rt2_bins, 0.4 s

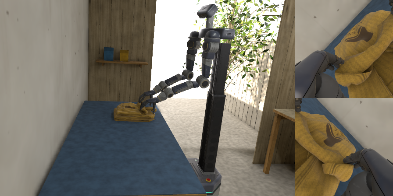R 520 -107 895, 28 0 -96, 94 21 27, 95, tips 15 -8 124, 21 101 126, 4 102 125, -13 102 122, -27 100 105. L 526 116 895, 28 0 -96, -94 21 -27, 95, tips 15 8 124, 21 -102 125, 4 -102 126, -13 -103 122, -28 -100 105. Base. Camera 804 2009 1494, -14 -96 -25, -99 12 7

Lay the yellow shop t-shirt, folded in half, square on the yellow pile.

0 130 128 129 129 142 128 2 128 128 128 128 128 128 128 128 128 128 128 128 128 128 128 130 128 130 129 142 128 1 128 128 128 128 128 128 128 128 128 128 128 128 128 128 128 128 128 128
